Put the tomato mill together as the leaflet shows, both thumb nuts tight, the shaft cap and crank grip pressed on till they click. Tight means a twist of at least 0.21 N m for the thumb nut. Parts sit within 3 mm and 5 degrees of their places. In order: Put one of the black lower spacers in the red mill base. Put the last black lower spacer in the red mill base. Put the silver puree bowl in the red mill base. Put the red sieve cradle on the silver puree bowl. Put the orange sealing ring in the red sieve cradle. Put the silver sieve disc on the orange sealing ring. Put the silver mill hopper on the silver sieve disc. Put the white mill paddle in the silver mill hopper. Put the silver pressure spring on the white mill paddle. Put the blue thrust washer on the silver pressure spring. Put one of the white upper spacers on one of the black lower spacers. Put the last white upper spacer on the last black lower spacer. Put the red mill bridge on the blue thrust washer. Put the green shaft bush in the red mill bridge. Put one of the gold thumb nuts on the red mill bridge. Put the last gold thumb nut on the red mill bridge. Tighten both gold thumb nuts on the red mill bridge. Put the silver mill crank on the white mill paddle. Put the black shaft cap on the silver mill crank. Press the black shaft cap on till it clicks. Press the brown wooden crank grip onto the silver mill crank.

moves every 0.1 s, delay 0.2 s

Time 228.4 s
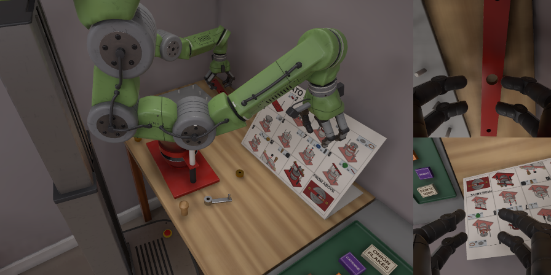C541 R574623402529595512463500593043t519470646i518530646m482530646r482470646e491605388 L512689567500600500595500532042t518530632i518473630m482473630r482527630e459612513

hold
hold
L504507503e506502506
L508515506
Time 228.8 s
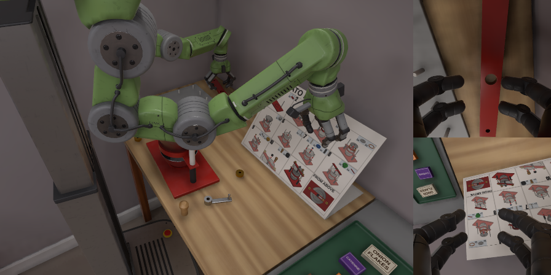C541 R574623402529595511463500593043t519470646i518530646m482530646r482470646e491605388 L513690567500600500595500532043t518530631i518471630m482471630r482530631e460612513

L507517505
L503515503
L499512500
L498507499
